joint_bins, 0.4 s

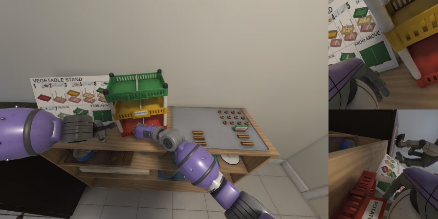R joints 38 6 -53 92 44 -32 -90, 460 196 81, 80 40 -44, -41 91 8, 51, tips 15 -1 125, 16 85 126, 6 46 63, -10 42 56. L joints 101 83 -117 136 31 -79 107, 350 346 97, 0 0 -100, -77 -64 0, 26, tips 15 -26 124, 23 -68 125, 6 -67 126, -10 -40 66. Torso joints 517. Base. Head 11 42. Camera 112 16 540, 73 14 -67, 19 -98 0

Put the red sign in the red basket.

131 127 130 126 129 119 134 97 128 128 128 128 128 128 128 128 128 128 128 128 128 128 128 128 128 128 128 70 128 128 128 128 128 128 128 128 128 128 128 128 128 128 128 128 128 128
